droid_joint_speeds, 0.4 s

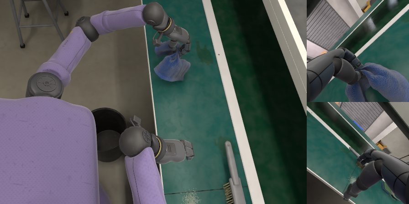R joints 139 15 -81 109 -97 99 -88, 523 -4 944, 0 0 -100, 100 0 0, 83, tips 17 -11 104, 26 92 107, 7 92 107. L joints 89 67 -38 101 71 -87 22, 626 417 872, 0 0 -100, -100 6 0, 2, tips 17 -28 105, 26 -45 107, 7 -45 107. Torso joints 89. Camera 415 -280 1767, 9 48 -87, 99 -13 3

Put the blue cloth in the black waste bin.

[0.00, 0.00, 0.00, 0.00, 0.00, 0.00, 0.00, 0.00, 0.000, 0.000, 0.000, 0.000, 0.000, 0.000, 0.000, 0.000, 0.000, -0.09, 0.20, 0.05, 0.22, 0.19, -0.13, 0.08, 1.00, 0.000, 0.000, 0.000, 0.000, 0.000, 0.000, 0.000, 0.000, 0.000, 0.000]
